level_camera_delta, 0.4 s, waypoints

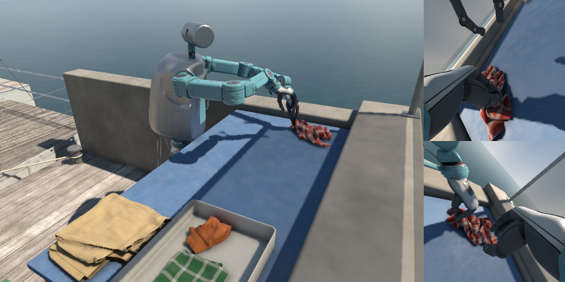R 382 574 1482, 17 98 0, 97 -17 15, 32, tips 15 23 124, 22 70 125, 4 70 125. L 441 682 1594, 4 99 -9, -41 10 90, 0, tips 14 -43 124, 21 -49 125, 4 -47 125. Base. Camera 752, -1 46 89, 100 3 0

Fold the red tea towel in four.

R498500498500500500499t500500500i500500500m500500500 L500498499500499500500t506465480i498523488m502513492 B500500500
